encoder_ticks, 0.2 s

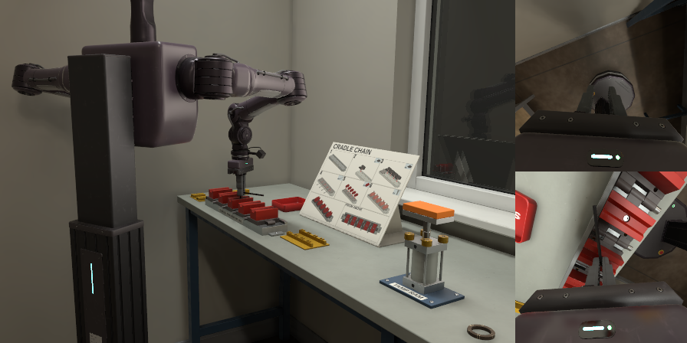R joints 86 18 -106 87 -73 -3 66, 470 -51 94, 0 -1 -100, -100 -6 0, 4. L joints 79 97 -96 132 -77 -10 -22, 284 369 141, -1 0 -100, 57 -82 -1, 26. Torso joints 792. Base. Camera -977 -970 471, 85 50 -17, 51 -86 0
3026,2251,840,3039,1217,2011,2797,4,2952,3149,953,3547,1175,1932,1803,26,792,0,0,2048

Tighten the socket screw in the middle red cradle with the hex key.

3031,2247,837,3038,1218,2020,3085,0,2955,3151,956,3548,1169,1936,1803,26,790,0,0,2048
